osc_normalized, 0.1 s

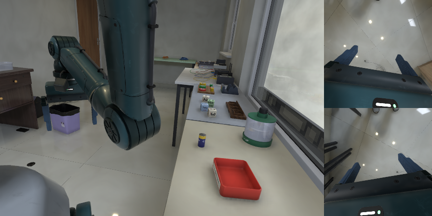R 374 -182 126, 0 0 -100, 0 100 0, 110. L 463 219 168, 0 0 -100, 0 100 0, 110. Base. Camera -202 -160 369, 83 -45 -33, -46 -88 6

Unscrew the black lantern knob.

[0.000, 0.000, 0.000, 0.000, 0.000, 0.000, -1.00, 0.000, 0.000, 0.000, 0.000, 0.000, 0.000, -1.00, 0.039, -0.004, -0.023]
